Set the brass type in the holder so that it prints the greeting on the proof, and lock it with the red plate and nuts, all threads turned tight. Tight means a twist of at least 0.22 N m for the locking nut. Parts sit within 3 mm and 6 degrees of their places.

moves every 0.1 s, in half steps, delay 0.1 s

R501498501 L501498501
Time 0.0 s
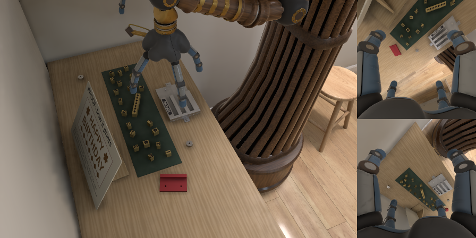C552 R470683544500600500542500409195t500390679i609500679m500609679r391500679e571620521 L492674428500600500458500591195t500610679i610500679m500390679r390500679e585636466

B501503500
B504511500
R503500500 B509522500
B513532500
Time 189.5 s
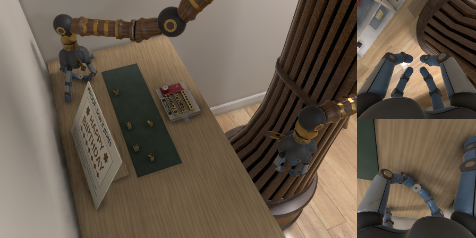C552 R391756512500600499402500520021t500480662i638500664m500521662r359500662e496678506 L605768407500600500458500591034t500527679i527500679m500473678r473500679e702682444

R503492500t500513491i492500506m500479485r508500506
R503482500t500516488m500476481r508500506
R503474500i492500505r508500506
R503480500t500516488i492500505m498476481r508500505
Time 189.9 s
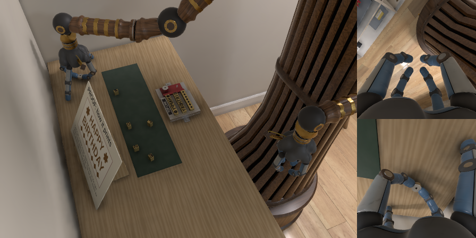C552 R392754512500600500402500520018t500481661i632500669m502519661r366500667e496678505 L605768407500600500458500591034t500527679i527500679m500473678r473500679e702682444

Ri492500505m497476481r508500505
Ri492500505r508500505
Ri493500503r508500504
R503496500 L501498501
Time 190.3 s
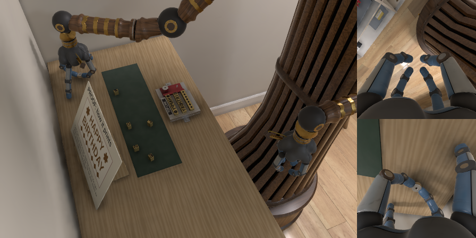C552 R392753512500600500402500520018t500482661i623500674m502519661r376500673e496678505 L605768407500600500458500591034t500527679i527500679m500473678r473500679e702682444

R503486500i497500501r504500502e496486499 L503490500e497492500
R503472500i496500502r504500502e496470499 L503474500e497476500
R501456499e496456499 L503460500e499464499
R503448500e497454500 L503452500e499460499
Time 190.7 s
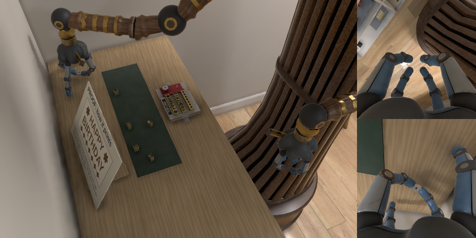C552 R392749512500600500402500520018t500482661i617500676m502519661r382500676e496675505 L605764407500600500458500591034t500527679i527500679m500473678r473500679e702680444

R503448500e497454500 L503450500e497460500
R503456500e496454502 L503456500e497462500
R503468500e496456502 L500470500e496464499
R503484500 L500488500e497480497
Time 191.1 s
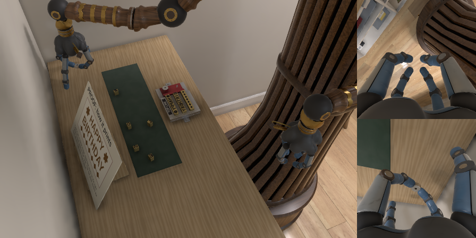C552 R392738512500600500402500520018t500482661i615500677m499519661r383500677e496664505 L605753407500600500458500591034t500527679i527500679m500473678r473500679e702668444

hold
hold
hold
hold
R515496498500496500500
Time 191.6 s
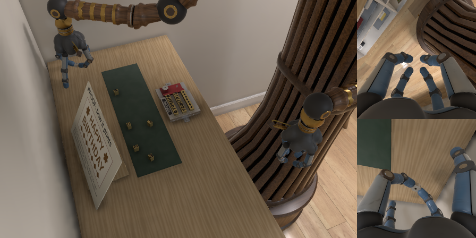C552 R392738512500600500402500520018t500482661i615500677m499519661r383500677e496663505 L605753407500600500458500591034t500527679i527500679m500473678r473500679e702667444

R531498496500492500500
R559500492500486500500
R583500486500478500500
R603502485500474500500
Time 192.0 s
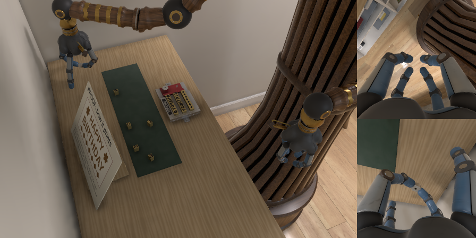C552 R398738511500600499401500514018t500482661i615500677m499519661r383500677e503669503 L605753407500600500458500591034t500527679i527500679m500473678r473500679e702667444

R612502483501470499500
R618504483500470497500
R617504482500470497500
R615504483500468497500
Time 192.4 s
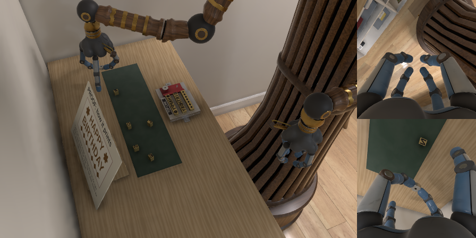C552 R422738507499600500400499493018t500482661i615500677m499519661r383500677e525685505 L605753407500600500458500591034t500527679i527500679m500473678r473500679e702667444

R615502483500468497500
R618502483500470497500
R618502483498470496500
R618502483498468496500
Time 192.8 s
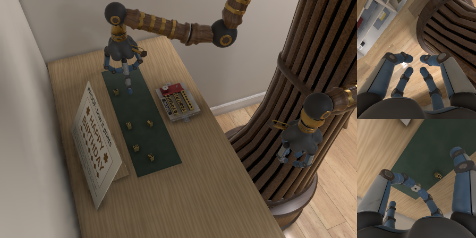C552 R450739503498600500406499467018t500482661i615500677m499519661r383500677e554697516 L605753407500600500458500591034t500527679i527500679m500473678r473500679e702668444

R618502483500468497500m501476481r501500500
R617500482500470497500
R615500483500470497500
R615500483500468497500
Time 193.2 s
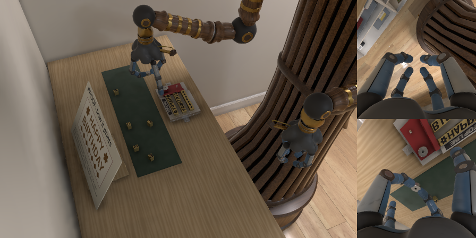C552 R472739500499600500415499448018t500482661i615500677m499519661r384500677e569700526 L605753407500600500458500591034t500527679i527500679m500473678r473500679e702668444

R612504483498470496500
R593514487498476496500
R568522491500482497500
R537526495
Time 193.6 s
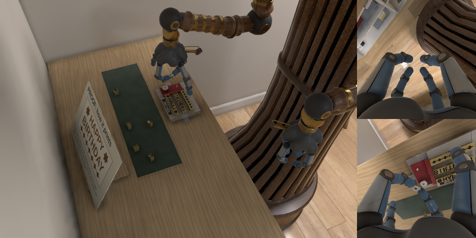C552 R497741497499600501429500430017t500482661i615500677m500519661r384500677e588698541 L606753407500600500458500591034t500527679i527500679m500473678r473500679e702668444

R513524498
hold
R500502500499498499500
R500500500
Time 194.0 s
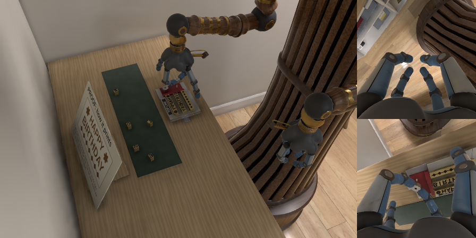C552 R500745496500600501430500428018t500482661i615500677m500519661r384500677e590698543 L605753407500600500458500591034t500527679i527500679m500473678r473500679e702668444

hold
Rt500516487i507500495m501476481r492500495
Ri509500495r490500494
Ri511500494r489500493
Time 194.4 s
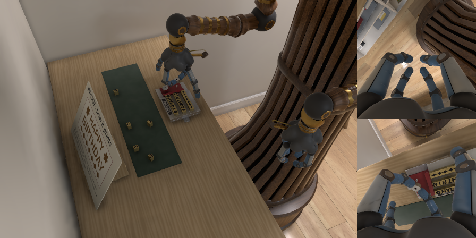C552 R500745496500600500431500428018t500482661i618500675m500519661r381500675e590698543 L605753407500600500458500591034t500527679i527500679m500473678r473500679e702668444

Ri512500493r488500493
Ri510500493r488500492
Ri508500494r489500492
Ri509500493r492500493
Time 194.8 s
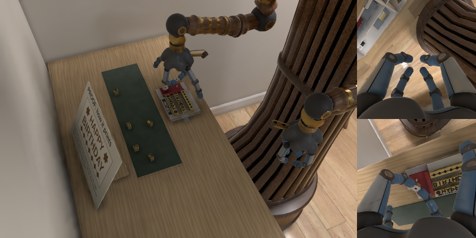C552 R500745496500600500431500428018t500482661i631500667m500519661r366500666e590698543 L605753407500600500458500591034t500527679i527500679m500473678r473500679e702668444

Ri508500494
hold
hold
R501514499500502500500
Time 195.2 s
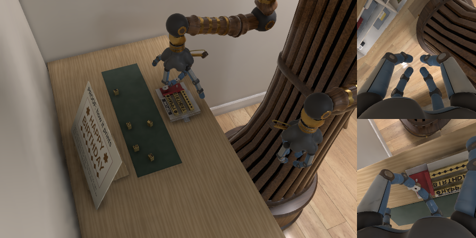C552 R500745496500600500431500428018t500482661i640500661m500519661r361500661e590698543 L605753407500600500458500591034t500527679i527500679m500473678r473500679e702668444

R501528499
R503526500
R501518501
R501514501
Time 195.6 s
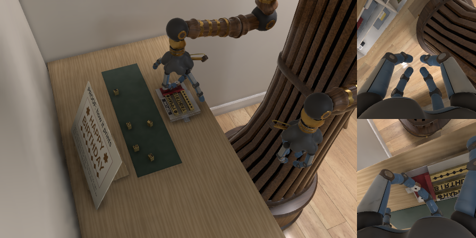C552 R500750496500600500430500428018t500482661i640500661m500519661r361500661e591698543 L605753407500600500458500591034t500527679i527500679m500473678r473500679e702668444

R500510500
R503506500
hold
hold
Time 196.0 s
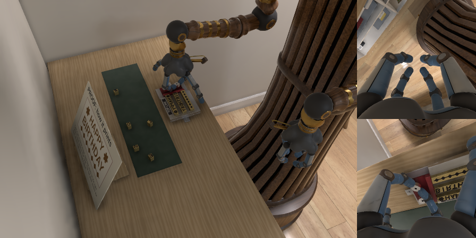C552 R500752496500600500430500428018t500482661i640500661m500519661r361500661e591698543 L605753407500600500458500591034t500527679i527500679m500473678r473500679e702668444

Rt500512490m501481486
Rt500504497m500493496r499500500
Rt500499500m500500501r500499500
Rt500499500m500501500r501500500
Rt500498500m500502500
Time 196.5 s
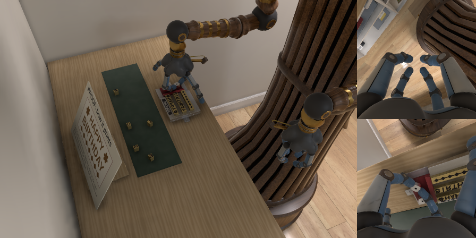C552 R500752496500600500430500428020t500481662i640500661m500520663r361499661e591698543 L605753407500600500458500591034t500527679i527500679m500473678r473500679e702668444

Rt500497500
Rt500495500m500503499r498500499
Rm500503499
Rt500498500m500503499
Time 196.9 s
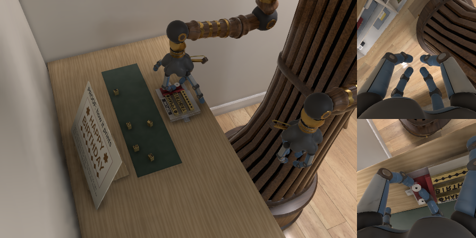C552 R500752496500600500430500428027t500477662i640500661m500523662r362500662e591698543 L605753407500600500458500591034t500527679i527500679m500473678r473500679e702668444

Rt500499500i503500499m500502500r497500499
R500498500t500499501i504500498m500501501r499500501
R500488500i504500498r495500498
R500474500t500499501m500501501r496500498
R500450500i501500499
